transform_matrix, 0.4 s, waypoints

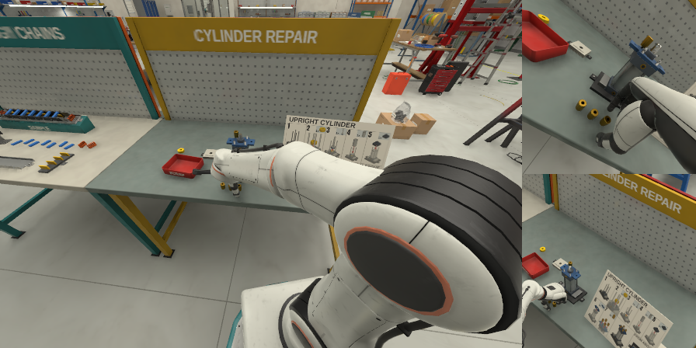R 550 157 25, 6 -1 -100, 96 -27 6, 38, tips 21 25 176, 21 107 178, 9 63 101, -14 58 88, -31 56 80. Base. Camera 22 144 589, 72 -11 -69, -16 -99 0
matrix: 0.271 0.961 0.063 0.550 0.963 -0.270 -0.014 0.157 0.003 0.064 -0.998 0.025; gripper: 0.038; thumb: 0.021 0.025 0.176; index: 0.021 0.107 0.178; middle: 0.009 0.063 0.101; ring: -0.014 0.058 0.088; little: -0.031 0.056 0.080
base: 0.000 0.000 0.000

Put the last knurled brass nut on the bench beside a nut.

matrix: 0.271 0.961 0.063 0.549 0.963 -0.270 -0.015 0.149 0.003 0.064 -0.998 0.041; gripper: 0.039; thumb: 0.022 0.025 0.176; index: 0.021 0.108 0.178; middle: 0.009 0.062 0.106; ring: -0.014 0.058 0.093; little: -0.030 0.055 0.084
